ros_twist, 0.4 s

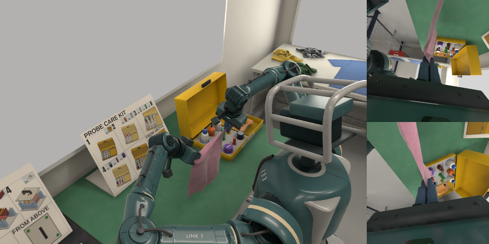R 367 -176 1076, 25 -31 -92, 96 -2 27, 2. L 376 32 1076, -13 -75 -65, 98 -18 1, 2. Base. Camera -57 705 1753, 49 -67 -56, -81 -59 0

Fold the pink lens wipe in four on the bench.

right_twist: {linear: {x: 0.000, y: 0.000, z: 0.000}, angular: {x: 0.00, y: 0.00, z: 0.00}}
right_gripper: {position: 0.000}
left_twist: {linear: {x: 0.000, y: 0.000, z: 0.000}, angular: {x: 0.00, y: 0.00, z: 0.00}}
left_gripper: {position: 0.000}
cmd_vel: {linear: {x: 0.000, y: 0.000}, angular: {z: 0.000}}
